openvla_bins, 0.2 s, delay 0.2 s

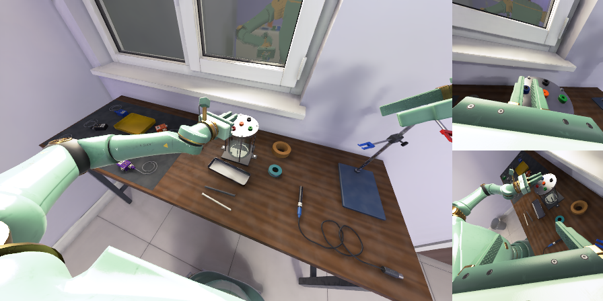R 290 -64 254, -73 24 64, 57 -30 77, 110. L 21 -128 560, 58 -47 67, 81 44 -39, 15. Camera 1284, 0 -66 -75

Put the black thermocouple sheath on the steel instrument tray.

128 128 128 128 128 128 255 128 128 128 128 128 128 28
